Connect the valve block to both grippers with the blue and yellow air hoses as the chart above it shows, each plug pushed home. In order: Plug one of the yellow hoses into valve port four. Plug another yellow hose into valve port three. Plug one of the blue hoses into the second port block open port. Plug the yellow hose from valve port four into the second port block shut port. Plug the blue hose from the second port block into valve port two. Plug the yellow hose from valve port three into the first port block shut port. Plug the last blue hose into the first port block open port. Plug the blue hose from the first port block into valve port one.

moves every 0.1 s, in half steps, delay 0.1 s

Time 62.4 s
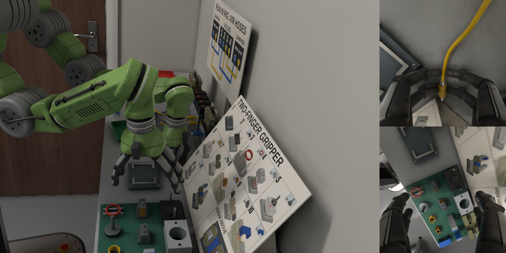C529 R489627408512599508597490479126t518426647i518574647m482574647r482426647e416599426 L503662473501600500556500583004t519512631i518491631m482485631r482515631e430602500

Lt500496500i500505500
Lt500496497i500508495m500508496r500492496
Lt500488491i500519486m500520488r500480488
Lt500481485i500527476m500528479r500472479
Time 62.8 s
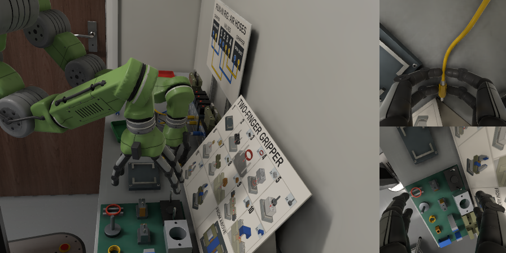C529 R489627408512599508597490479126t518426647i518574647m482574647r482426647e416599426 L503662473500600500556500583001t519510631i518493631m482487630r482513630e430602500

Li500527477m500527480r500472479
Lt499482487r500473480
Li500526479m500526482
hold
hold
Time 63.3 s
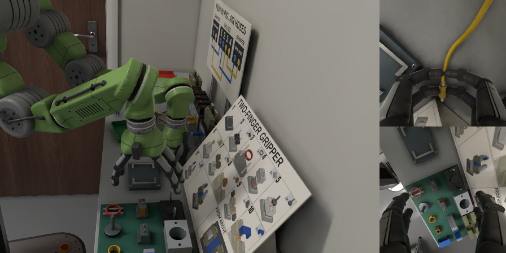C529 R489627408512599508597490479126t518426647i518574647m482574647r482426647e416599426 L503662473501600500556500583000t518509629i518494629m482489628r482512629e430602500

L497474508500498500500
L496446513498492496500
L497420521492476484500i500526479
L496414531486460476500
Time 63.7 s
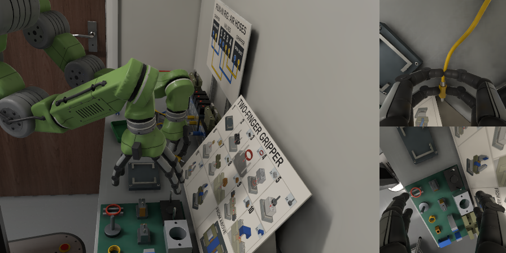C529 R489628408512599508597490479126t518426647i518574647m482574647r482426647e416599426 L503654475505600498550499587000t518509629i518494629m482489628r482512629e428604502

L501418547486448476500
L511434557492442484500
L522472563505440502500
L530508561518446518500
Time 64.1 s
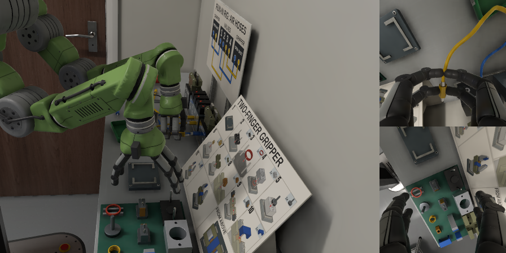C529 R489627408512599508597490479126t518426647i518574647m482574647r482426647e416599426 L505641486517599498512500599000t518509629i518494629m482489628r482512629e425606507

L530532546523456524500
L524538530521464521500
L516538519516474514500
L511532513511484508500
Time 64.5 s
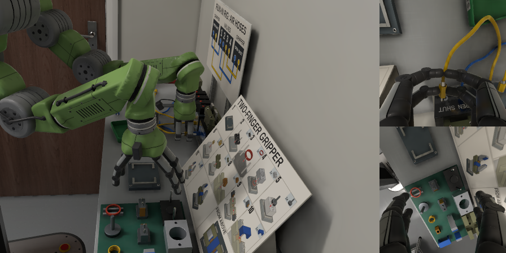C529 R489628408512599508597490479126t518426647i518574647m482574647r482426647e416599426 L511649494500599515487485598000t518509629i518494629m482489628r482512629e436597505

L506524508505492502500
L503516505
L502508504
L501502502
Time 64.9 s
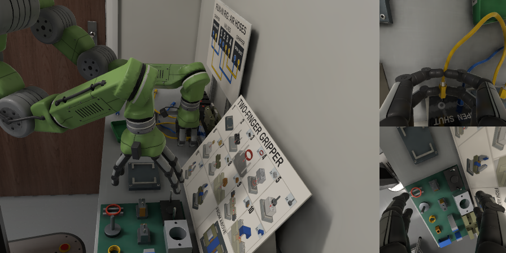C529 R489627408512599508597490479126t518426647i518574647m482574647r482426647e415599426 L512653495498598517483483597000t518509629i518494629m482489628r482512629e438595504

hold
hold
hold
L503500501
L508504498
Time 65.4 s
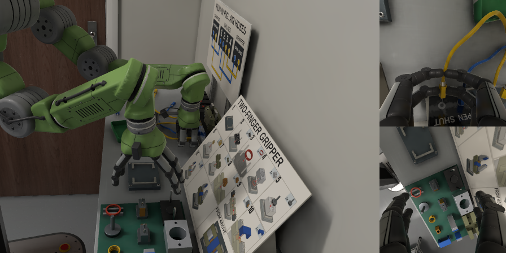C529 R489627408512599508597490479126t518426647i518574647m482574647r482426647e415599426 L512653495498599517483483597000t518509629i518494629m482489628r482512629e439595504

L512502501
L513500503
L511498504
L513498503
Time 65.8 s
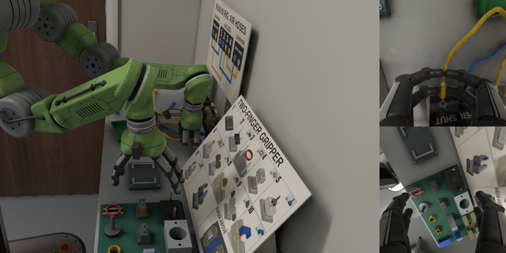C529 R489627408512599508597490479126t518426647i518574647m482574647r482426647e415599426 L515654495498599517483483597000t518509629i518494629m482489628r482512629e442591504

L513498504
L513496504
L513494504
hold
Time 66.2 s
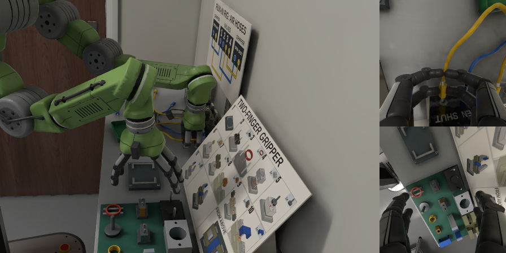C529 R488627408513599508597489479126t518426647i518574647m482574647r482426647e416599426 L516654495498599517483483597000t518509629i518494629m482489628r482512629e444588504

hold
hold
L502494504
L492494502
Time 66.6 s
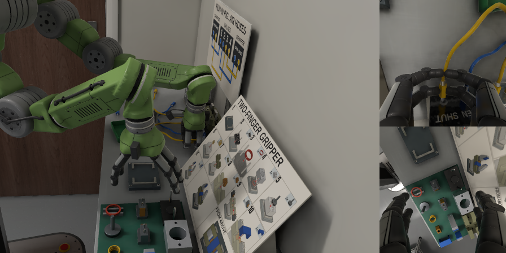C529 R489627408513599508597489479126t518426647i518574647m482574647r482426647e416599426 L516655495498599517483483597000t518509629i518494629m482489628r482512629e443589504

L492500502
L494504501
L498500501
L504496503
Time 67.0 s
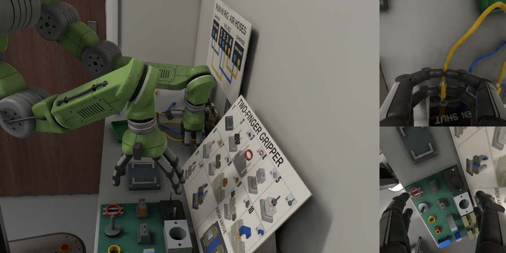C529 R490628408512599508597490479126t518426647i518574647m482574647r482426647e416599426 L516655495498599517483483597000t518509629i518494629m482489628r482512629e442591504

L511496504
L513498504
L515496504
hold
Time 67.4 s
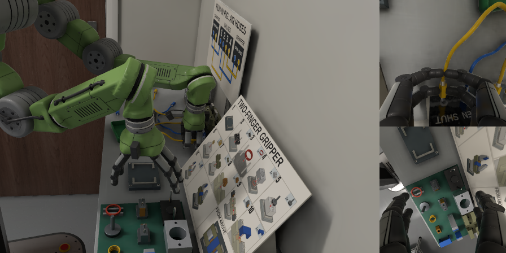C529 R488627408513599508597489479126t518426647i518574647m482574647r482426647e416599426 L516655495498599517483483597000t518509629i518494629m482489628r482512629e444588504

hold
L502496504
L492494502
L492494502
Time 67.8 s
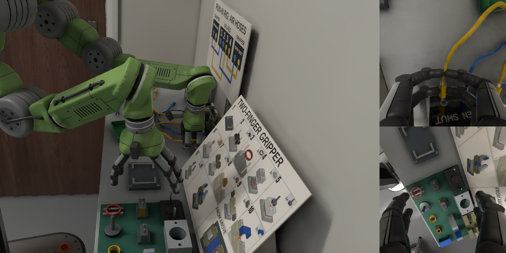C529 R489627408512599508597490479126t518426647i518574647m482574647r482426647e416599426 L516655495499599517483483597000t518509629i518494629m482489628r482512629e442590504

L494490501
L498490501
L504492503
L508496503
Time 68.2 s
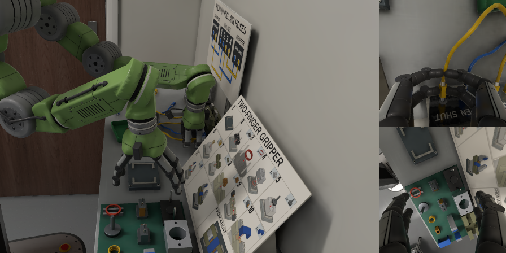C529 R489627408512599508597490479126t518426647i518574647m482574647r482426647e415599426 L516654495498599517483483597000t518509629i518494629m482489628r482512629e443590504

L511498504r500473480
L510498502
hold
hold
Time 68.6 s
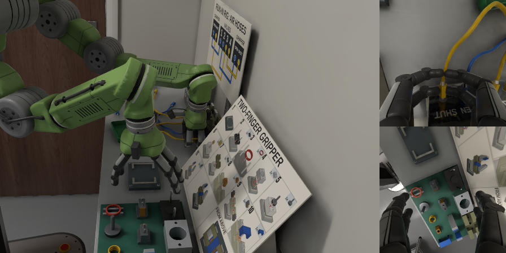C529 R489627408512599508597490479126t518426647i518574647m482574647r482426647e416599426 L518654495498599517483483597000t518509629i518494629m482489628r482512629e444587504

hold
L506496504
L513496504
L518496504
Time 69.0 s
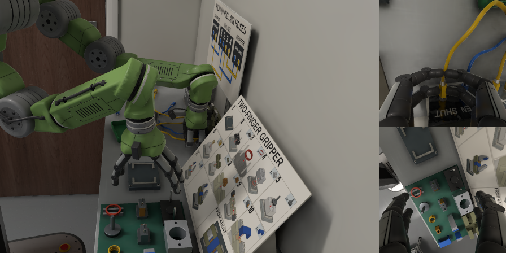C529 R489627408512599508597490479126t518426647i518574647m482574647r482426647e416599426 L518654496498599517483483597000t518509629i518494629m482489628r482512629e445586504

L522496504
L523496506
L521496505i500526479
hold
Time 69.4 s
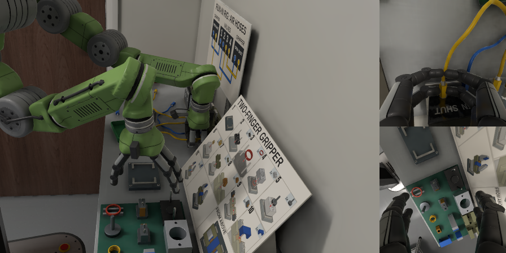C529 R488627408513599508597489479126t518426647i518574647m482574647r482426647e416599426 L520654496498599517483483597000t518509629i518495629m482489628r482512629e448581503

hold
hold
hold
L509494504
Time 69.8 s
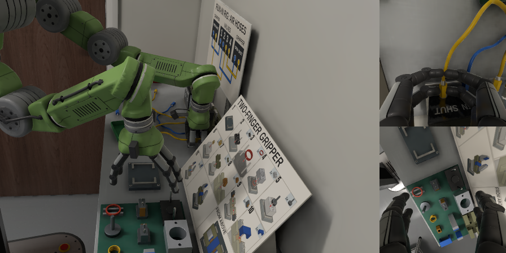C529 R488627408513599508597489479126t518426647i518574647m482574647r482426647e416599426 L520654496498599517483483597000t518509629i518495629m482490628r482513629e448581503

L501494502
L496496502t501482487
L493496499
hold
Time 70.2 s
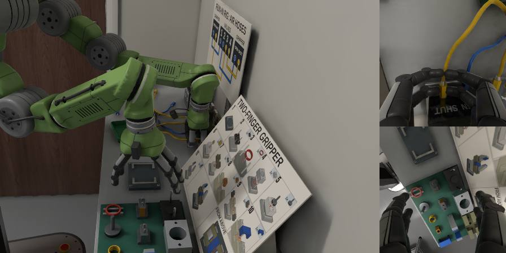C529 R489628408512599508597490479126t518426647i518574647m482574647r482426647e416599426 L520654496499599517483483597000t518508629i518495629m482489628r482512629e445586504

hold
Lr500472480
hold
Lr500473480
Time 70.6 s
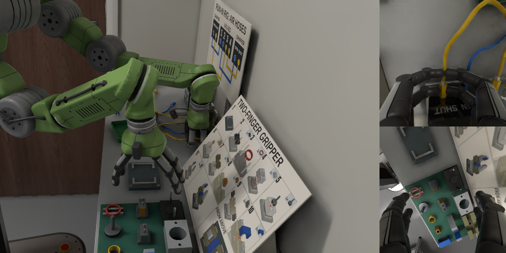C529 R489627408512599508597490479126t518426647i518574647m482574647r482426647e416599426 L519654496498599517483483597000t519508629i518495629m482489628r482512629e445586504

Lt499489491i500517487m500519488r500479486
Lt499501498i500500497m500504497r500494496
Lt500510501i500487502m500493502r500505501
Lt500511501i500485502m500491502r500507501
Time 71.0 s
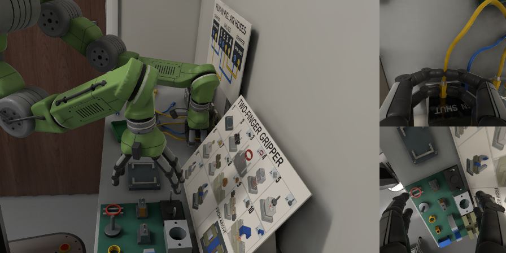C529 R489627408512599508597490479126t518426647i518574647m482574647r482426647e415599426 L519654496498599517483483597003t518511629i518492628m482488629r482514630e445586504

Lt500510502i500486503m500491503r500507501
Lt500507501i500494501m500495501
Lt500505501i500499500m500499500r500501500
Lt500501501r500499500
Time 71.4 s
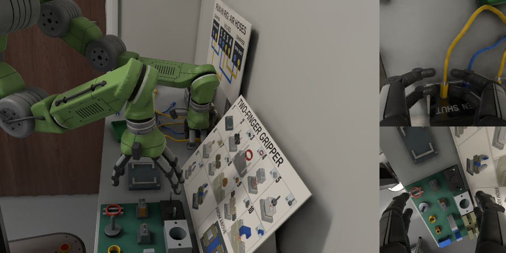C529 R489627408512599508597490479126t518426647i518574647m482574647r482426647e415599426 L519654495498599517483483597025t518522631i518480631m482480631r482521631e445586504

L497498504t500498500
L499498503t500497500
hold
hold
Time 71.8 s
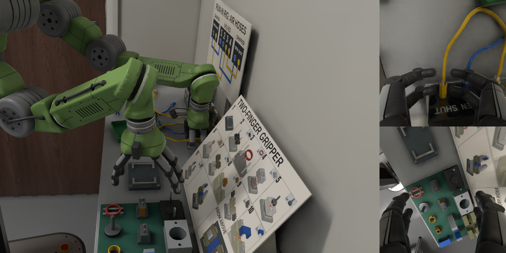C529 R489627408512599508597490479126t518426647i518574647m482574647r482426647e415599426 L519654496498599517483483597023t518520631i518481631m482480631r482519631e446586504

hold
L488470495501498497500
L479442495499494494500
L470432513496488482500
